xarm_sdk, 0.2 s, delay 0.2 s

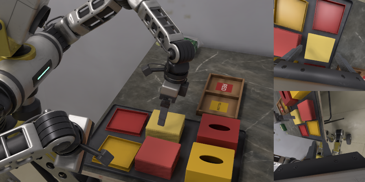R 333 -234 171, 2 62 -79, -3 -78 -62, 20. L 464 87 92, -15 1 -99, 6 100 0, 110. Base. Camera 594 -834 756, -20 82 -54, 97 24 1
right.set_servo_cartesian([332.7, -233.6, 170.6, -141.8, 0.1, -2.1])
right.set_gripper_position(153)
left.set_servo_cartesian([463.7, 87.1, 92.4, 179.8, -8.4, 176.6])
left.set_gripper_position(850)
base.move(0.0, 0.0, 0.0)

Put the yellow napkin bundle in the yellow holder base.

right.set_servo_cartesian([332.6, -233.6, 170.8, -141.7, 0.1, -2.1])
left.set_servo_cartesian([464.9, 88.9, 60.9, 180.0, -8.8, 177.1])
